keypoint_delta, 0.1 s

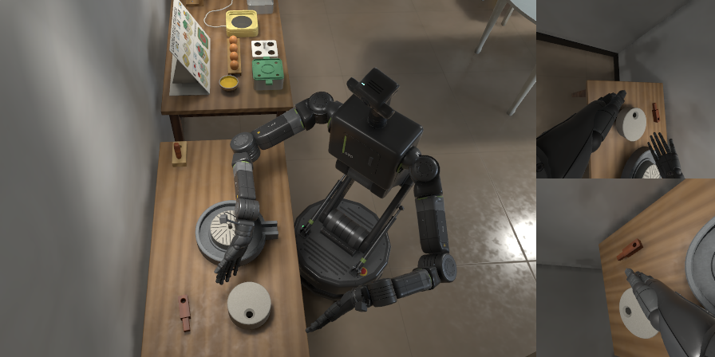R -56 1375 585, 32 20 -92, -67 74 -7, 29, tips 56 104 74, 27 144 97, 4 153 102, -18 145 98, -40 123 85. L 160 1315 492, -85 20 49, 20 -75 64, 29, tips 55 -104 74, 27 -143 97, 4 -153 102, -18 -145 97, -40 -123 85. Base. Camera 1549, 2 81 58, 100 -2 0

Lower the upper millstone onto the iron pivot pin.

R501504500497503501503497501t500500500i500500500m500500500r500500500l499499501 L446515500504499507502499508t500500500m500499501r500500501l500500500 B500500500
